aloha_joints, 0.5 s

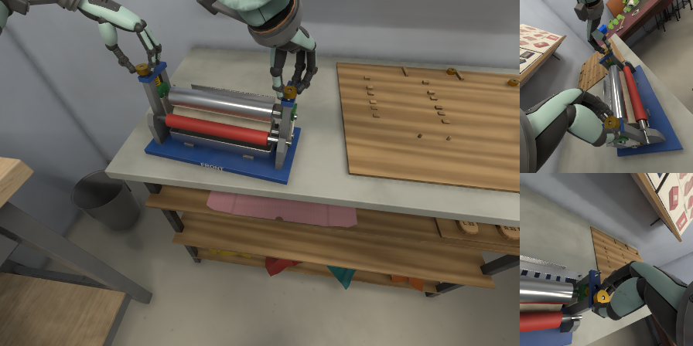R joints 141 35 -106 81 135 -114 155, 594 -48 178, 0 2 -100, 63 -78 -1, 21, tips 11 21 105, 18 54 105, 3 55 105. L joints 100 51 -41 46 145 -119 -17, 664 222 179, -2 -3 -100, -16 99 -2, 20, tips 13 -23 104, 18 -56 105, 3 -56 105. Torso joints 126. Base. Head 0 34. Camera 234 1 401, 62 0 -78, 0 -100 0
[1.742, 0.890, -0.715, 0.810, 2.539, -2.079, -0.292, 0.25, 0.013, -0.023, 0.104, 0.018, -0.056, 0.105, 0.003, -0.056, 0.105, 2.464, 0.613, -1.843, 1.407, 2.355, -1.984, 2.703, 0.26, 0.011, 0.021, 0.105, 0.018, 0.054, 0.105, 0.003, 0.055, 0.105, 0.126, 0.000, 0.000, 0.000, 0.000, 0.601]

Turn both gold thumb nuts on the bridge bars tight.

[1.675, 1.161, -0.872, 1.449, 1.926, -1.518, 0.683, 0.35, 0.013, -0.019, 0.104, 0.018, -0.061, 0.105, 0.003, -0.061, 0.105, 2.173, 0.925, -1.429, 1.714, 1.863, -1.601, 1.741, 0.38, 0.011, 0.017, 0.105, 0.018, 0.060, 0.105, 0.003, 0.060, 0.105, 0.126, 0.000, 0.000, 0.000, 0.001, 0.601]
